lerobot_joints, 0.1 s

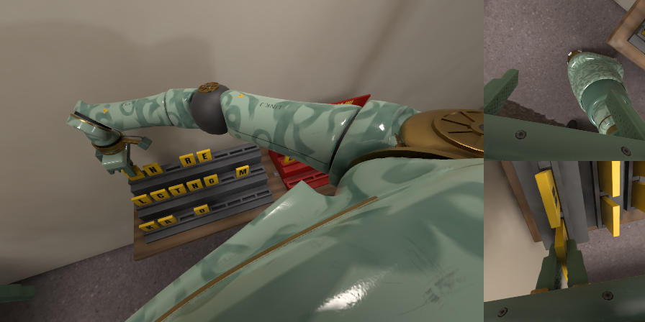R joints 79 -8 -91 43 -124 89 -45, 538 57 971, 2 10 -99, -94 33 1, 8. L joints 113 79 -119 135 115 -97 84, 312 329 1069, 0 0 -100, 0 -100 0, 110. Torso joints 431. Base. Head -38 56. Camera 94 -43 1456, 44 -34 -83, -61 -79 0
{"right_j1.pos": 78.6, "right_j2.pos": -8.1, "right_j3.pos": -91.1, "right_j4.pos": 42.7, "right_j5.pos": -124.2, "right_j6.pos": 88.7, "right_j7.pos": -45.4, "right_grip.pos": 7, "left_j1.pos": 113.3, "left_j2.pos": 79.4, "left_j3.pos": -119.2, "left_j4.pos": 134.8, "left_j5.pos": 114.9, "left_j6.pos": -96.6, "left_j7.pos": 84.3, "left_grip.pos": 100, "t1.pos": 431.2, "forward.pos": 0.0, "left.pos": 0.0, "turn_left.pos": 0.0, "pan.pos": -37.9, "tilt.pos": 55.9}

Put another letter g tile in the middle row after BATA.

{"right_j1.pos": 82.1, "right_j2.pos": -5.8, "right_j3.pos": -91.1, "right_j4.pos": 48.4, "right_j5.pos": -123.5, "right_j6.pos": 92.0, "right_j7.pos": -43.5, "right_grip.pos": 0, "left_j1.pos": 113.3, "left_j2.pos": 79.4, "left_j3.pos": -119.2, "left_j4.pos": 134.9, "left_j5.pos": 114.9, "left_j6.pos": -96.6, "left_j7.pos": 84.3, "left_grip.pos": 100, "t1.pos": 431.2, "forward.pos": 0.2, "left.pos": -0.2, "turn_left.pos": 0.0, "pan.pos": -37.9, "tilt.pos": 55.9}
